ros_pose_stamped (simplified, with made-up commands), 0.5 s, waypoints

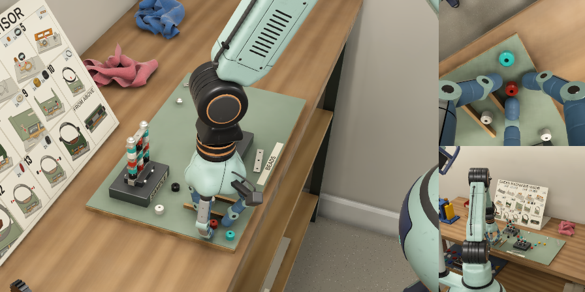R 370 201 27, -1 -1 -100, 86 50 -1, 26, tips 0 -21 146, 18 11 146, -18 11 146. Base. Camera 112 955 815, 25 -74 -62, -94 -35 4
pose: {position: {x: 0.3697, y: 0.2012, z: 0.0266}, orientation: {x: -0.498, y: -0.867, z: 0.004, w: 0.001}}
gripper: {position: 0.0265}
thumb: {thumb_x: 0.0000, thumb_y: -0.0208, thumb_z: 0.1460}
index: {index_x: 0.0185, index_y: 0.0110, index_z: 0.1462}
middle: {middle_x: -0.0184, middle_y: 0.0110, middle_z: 0.1464}
base: {forward: 0.0000, left: 0.0000, turn_left: 0.000}

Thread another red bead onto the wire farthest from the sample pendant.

pose: {position: {x: 0.3697, y: 0.2012, z: 0.0256}, orientation: {x: -0.498, y: -0.867, z: 0.004, w: 0.001}}
gripper: {position: 0.0163}
thumb: {thumb_x: 0.0000, thumb_y: -0.0153, thumb_z: 0.1465}
index: {index_x: 0.0135, index_y: 0.0082, index_z: 0.1467}
middle: {middle_x: -0.0133, middle_y: 0.0076, middle_z: 0.1465}
base: {forward: -0.0001, left: 0.0000, turn_left: 0.000}
